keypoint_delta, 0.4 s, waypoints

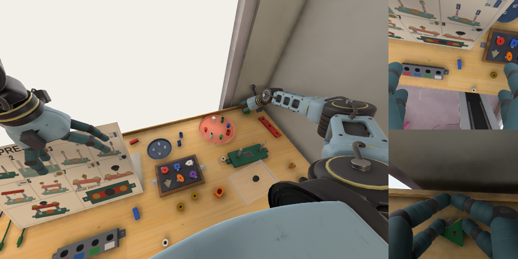R 300 599 632, -20 82 53, 93 0 36, 0, tips 19 -10 128, 19 5 127, -19 18 131, -19 -17 131. L -285 312 172, 0 100 0, 91 0 42, 112, tips 19 66 131, 19 -66 131, -19 -66 131, -19 66 131. Base. Head -25 52. Camera 632, 0 79 61, 100 0 0

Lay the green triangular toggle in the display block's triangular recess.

R500470500485501494514501505t500493503i500511504m500497500r500501500 L500500500 B500500500
